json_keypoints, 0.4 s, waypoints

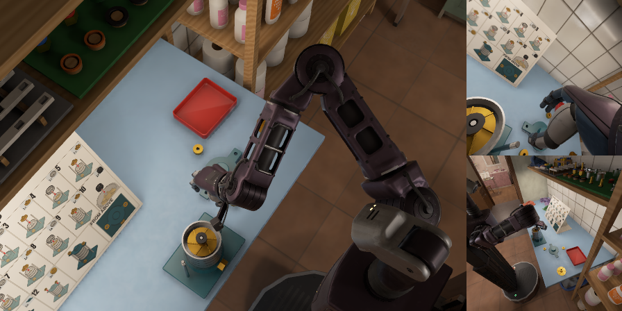R 434 -18 194, 0 0 -100, 99 -12 0, 46, tips 13 10 104, 20 68 105, 5 69 105, -8 33 56, -18 34 49. Base. Camera 160 277 1305, 24 -33 -91, -81 -59 1
{"arm": {"points": [433.6, -18.0, 313.6, 401.2, -14.0, 193.6, 466.3, -21.8, 193.7], "thumb": [12.8, 10.1, 104.5], "index": [20.2, 67.9, 105.4], "middle": [4.7, 68.6, 105.3], "ring": [-8.4, 33.5, 55.6], "little": [-18.3, 33.6, 49.3]}, "base": [0.0, 0.0, 0.000]}

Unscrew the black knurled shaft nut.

{"arm": {"points": [397.8, 57.5, 318.2, 367.1, 67.9, 198.1, 429.1, 46.6, 198.3], "thumb": [12.7, 10.2, 104.5], "index": [20.2, 68.5, 105.3], "middle": [4.7, 69.2, 105.3], "ring": [-8.4, 33.5, 55.8], "little": [-17.4, 32.7, 50.0]}}
